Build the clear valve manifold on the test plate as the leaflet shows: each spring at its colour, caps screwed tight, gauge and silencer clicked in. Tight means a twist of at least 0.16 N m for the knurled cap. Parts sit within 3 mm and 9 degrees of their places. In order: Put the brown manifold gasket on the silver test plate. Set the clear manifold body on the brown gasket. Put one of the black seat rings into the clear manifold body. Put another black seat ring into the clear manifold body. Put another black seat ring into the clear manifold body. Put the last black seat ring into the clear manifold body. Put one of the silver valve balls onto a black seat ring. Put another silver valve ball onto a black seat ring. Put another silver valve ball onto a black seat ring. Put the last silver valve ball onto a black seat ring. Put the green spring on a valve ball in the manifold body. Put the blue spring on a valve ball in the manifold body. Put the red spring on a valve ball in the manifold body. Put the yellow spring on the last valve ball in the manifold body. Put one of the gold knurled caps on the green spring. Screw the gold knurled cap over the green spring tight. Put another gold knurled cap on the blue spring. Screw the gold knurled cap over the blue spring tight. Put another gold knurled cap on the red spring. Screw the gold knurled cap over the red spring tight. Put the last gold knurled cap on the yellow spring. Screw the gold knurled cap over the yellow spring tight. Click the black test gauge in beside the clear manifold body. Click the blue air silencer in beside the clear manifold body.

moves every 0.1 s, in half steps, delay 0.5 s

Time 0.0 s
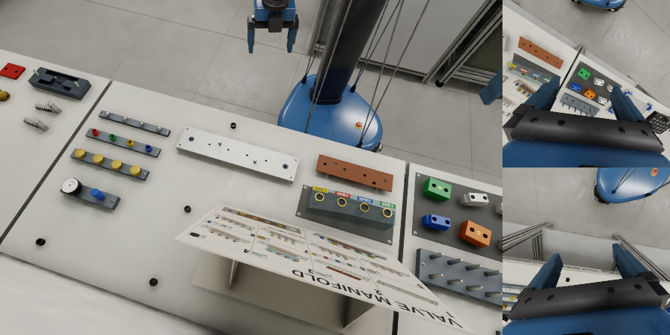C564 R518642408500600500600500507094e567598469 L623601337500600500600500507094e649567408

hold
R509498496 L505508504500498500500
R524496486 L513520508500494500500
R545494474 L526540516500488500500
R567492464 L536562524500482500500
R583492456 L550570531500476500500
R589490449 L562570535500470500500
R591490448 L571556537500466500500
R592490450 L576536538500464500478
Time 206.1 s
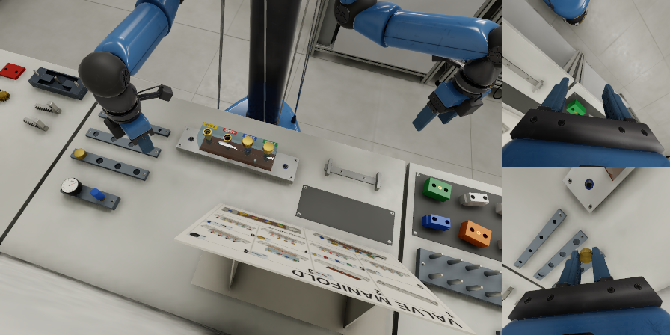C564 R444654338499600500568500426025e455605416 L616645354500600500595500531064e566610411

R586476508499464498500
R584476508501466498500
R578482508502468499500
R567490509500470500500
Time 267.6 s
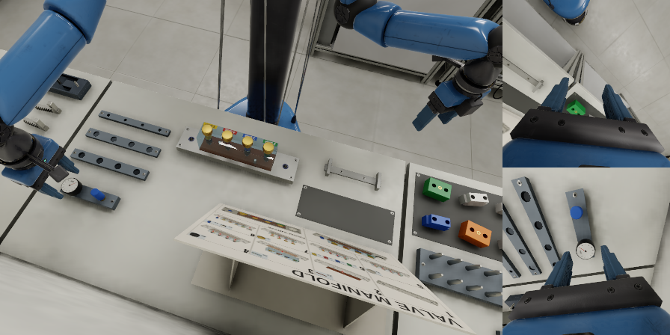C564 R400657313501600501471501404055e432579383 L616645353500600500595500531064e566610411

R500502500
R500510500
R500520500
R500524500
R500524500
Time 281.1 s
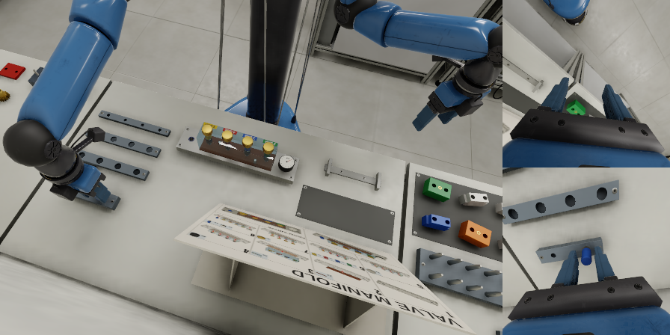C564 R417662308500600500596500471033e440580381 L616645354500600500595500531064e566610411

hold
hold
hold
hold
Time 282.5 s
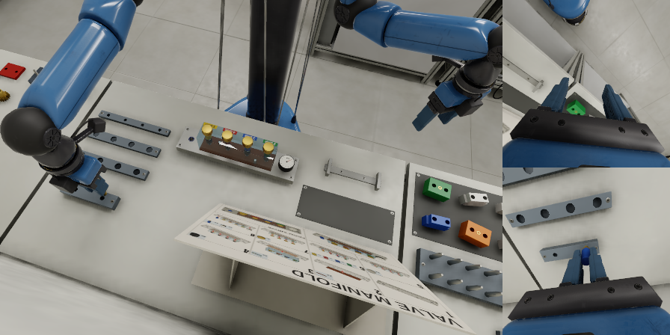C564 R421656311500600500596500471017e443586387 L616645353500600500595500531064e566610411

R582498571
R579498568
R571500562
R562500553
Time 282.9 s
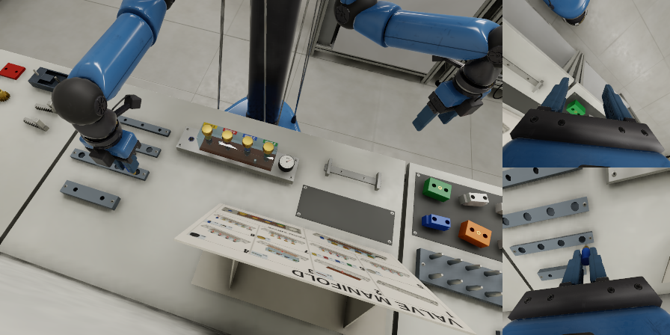C564 R437654325500600500596500471017e452599404 L616645354500600500595500531064e566610411

R547502540
R533506528
R517510516
R506510505
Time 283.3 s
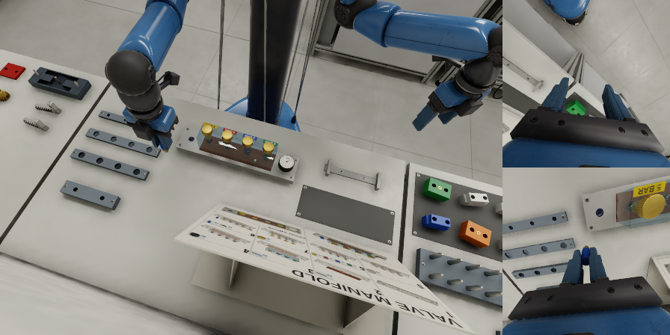C564 R455654340500600500596500471017e458606420 L616645354500600500595500531064e566610411

hold
R500502500
hold
hold
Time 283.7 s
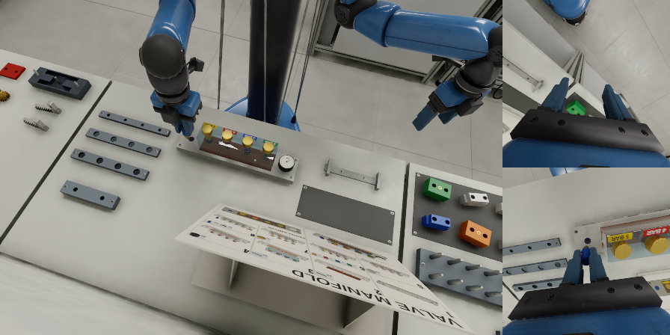C564 R466654350500600500596500471017e461608428 L616645354500600500595500531064e566610411

R501506502
R501514502
R500516500
R500512500
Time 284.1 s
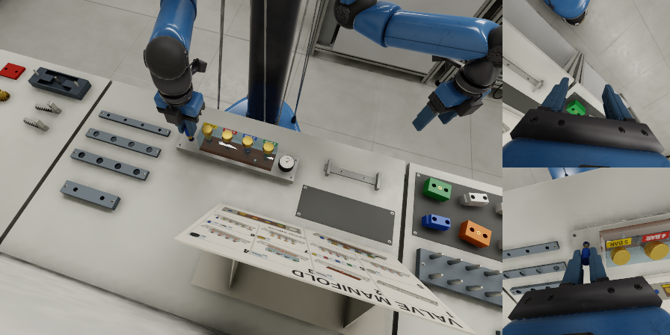C564 R466656350500600500596500471017e461609429 L616645354500600500595500531064e566610411

R500506500
hold
R499500498
hold
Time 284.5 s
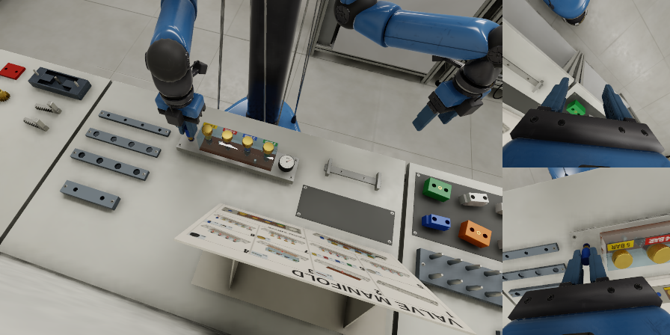C564 R466658350500600500596500471017e461609429 L616645354500600500595500531064e566610411

hold
hold
R499508498
R499514498
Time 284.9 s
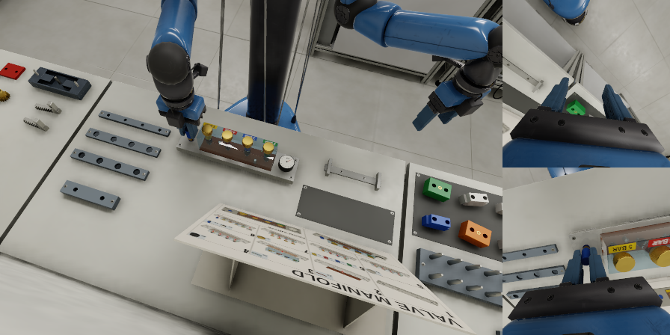C564 R466659351500600500596500471017e461609430 L616645354500600500595500531064e566610411

R499516498
R499514498
R499518498
R499522498
hold
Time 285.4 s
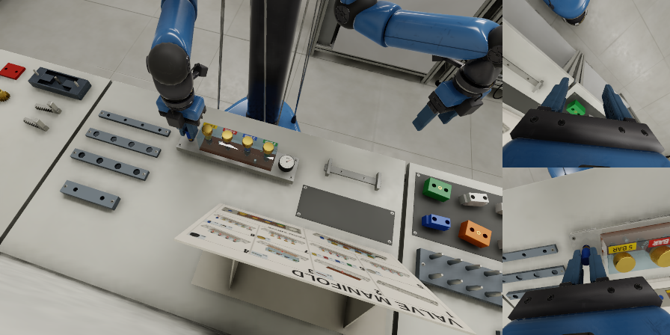C564 R466660351500600501596500471017e461609429 L616645354500600500595500531064e566610411

hold
hold
R498512499
R498504499
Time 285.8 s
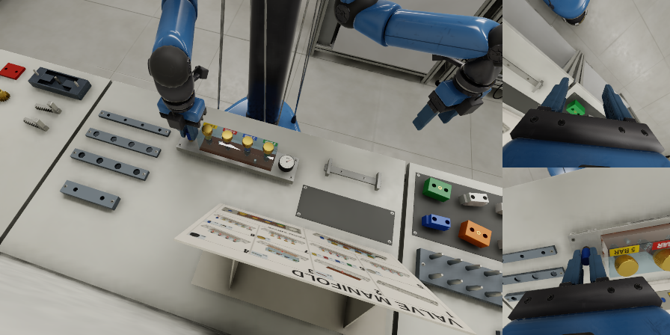C564 R467661351500600500596500471017e461608429 L617645354500600500595500531064e566610411

R499498498
R499492498
hold
hold
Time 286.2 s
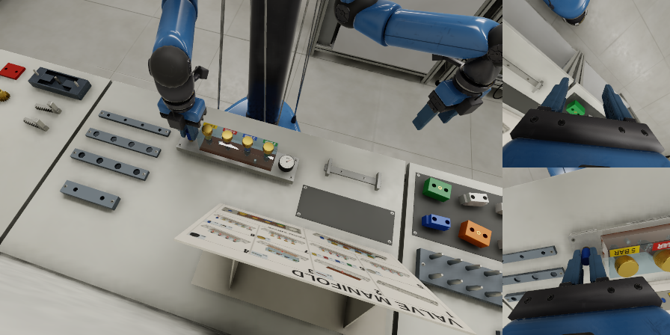C564 R467661351500600500596500471017e461609429 L617645354500600500595500531064e566610411

hold
R499494498
R499496498500500500510
R499498498500500500509
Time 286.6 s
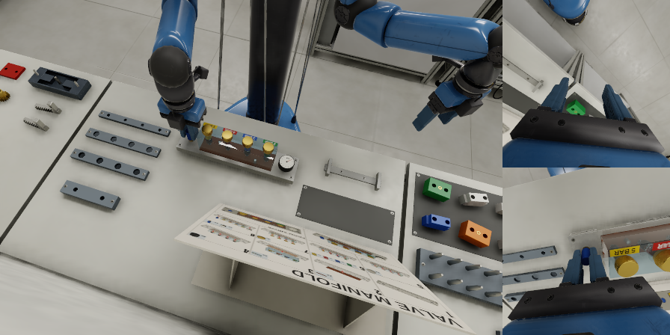C564 R467661351500600500596500471017e461609430 L616645353500600500595500531064e566610411

hold
hold
hold
hold
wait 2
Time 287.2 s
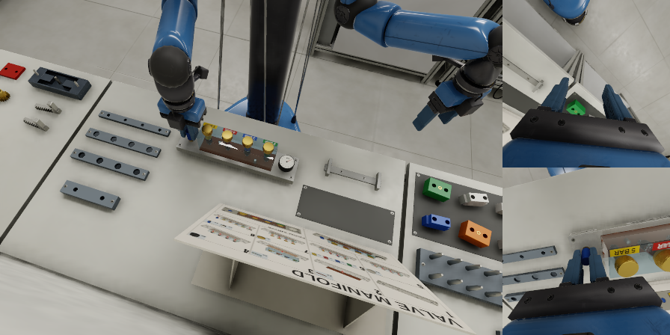C564 R467661351500600500596500471019e461609430 L616645354500600500595500531064e566610411

R500482500
R499462502
R498444509
R496438522
R490450551
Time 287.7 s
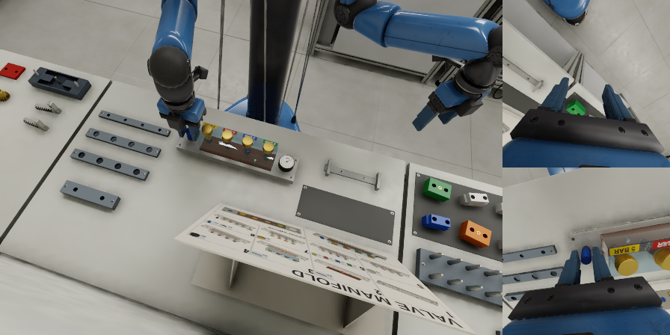C564 R466661350500600500596500471026e461609430 L616645354500600500595500531064e566610411

R481468577500500500540
R464482588500500500540
R446492585500500500540
R438496573502500501540
